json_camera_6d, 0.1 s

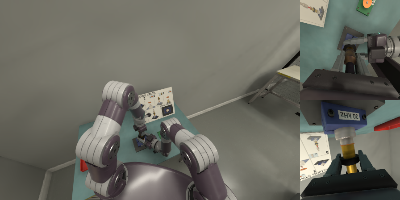R -72 288 800, -79 -21 57, -58 58 -58, 51. L -67 241 751, 0 71 70, 57 58 -59, 33. Base. Camera 888, 0 -71 -70
{"right": {"position": [-0.072, 0.288, 0.800], "rotation": [0.209, 0.789, 0.577, -0.575, 0.577, -0.580], "gripper": 0.051}, "left": {"position": [-0.067, 0.241, 0.751], "rotation": [0.823, -0.402, 0.401, 0.568, 0.576, -0.587], "gripper": 0.033}, "base": [0.000, 0.000, 0.000]}

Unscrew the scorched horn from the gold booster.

{"right": {"position": [-0.072, 0.288, 0.800], "rotation": [0.208, 0.790, 0.577, -0.576, 0.576, -0.580], "gripper": 0.041}, "left": {"position": [-0.068, 0.238, 0.749], "rotation": [0.824, -0.403, 0.397, 0.566, 0.582, -0.584], "gripper": 0.000}, "base": [0.000, 0.000, 0.000]}
